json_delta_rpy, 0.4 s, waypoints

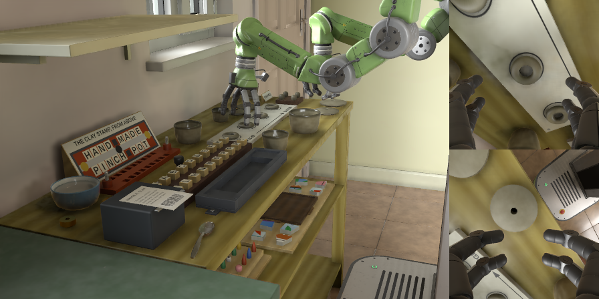R 350 -117 61, 0 0 -100, -82 57 0, 48, tips 19 -32 131, 18 32 131, -18 32 131, -18 -32 131. L 542 146 50, 10 8 -99, -81 58 -4, 118, tips 19 67 147, 18 -67 147, -18 -68 147, -18 68 147. Base. Camera -65 1593 453, 40 -86 -31, -91 -41 -3

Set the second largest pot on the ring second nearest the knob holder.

{"right": {"position": {"x": 0.5, "y": 0.2, "z": -0.2}, "thumb": {"thumb_x": 0.0, "thumb_y": 0.0, "thumb_z": 0.1}, "index": {"index_x": 0.0, "index_y": 0.6, "index_z": 0.0}, "middle": {"middle_x": 0.0, "middle_y": 0.6, "middle_z": -0.1}, "ring": {"ring_x": 0.0, "ring_y": -0.3, "ring_z": -0.8}}, "left": {"position": {"x": 51.5, "y": 75.4, "z": 13.0}, "rotation": {"roll": -1.0, "pitch": 2.0, "yaw": 0.4}, "grip": 0.76, "thumb": {"thumb_x": 0.0, "thumb_y": -10.9, "thumb_z": 0.0}, "index": {"index_x": 0.0, "index_y": 11.6, "index_z": -0.1}, "middle": {"middle_x": 0.0, "middle_y": 10.5, "middle_z": 0.0}, "ring": {"ring_x": 0.0, "ring_y": -10.5, "ring_z": 0.0}}, "base": {"forward": 0.0, "left": 0.1, "turn_left": 0.0}}
